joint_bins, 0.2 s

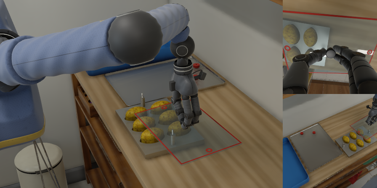R joints 129 56 -128 126 -75 13 -122, 610 -359 130, 1 -1 -100, 11 -99 1, 19, tips 0 -21 176, 15 18 178, -15 22 179. Torso joints 611. Base. Camera 68 -1606 958, 27 84 -47, 94 -33 -6

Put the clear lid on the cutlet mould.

124 117 134 134 133 129 150 6 128 128 128 128 128 128 128 128 128 128 128 128 128
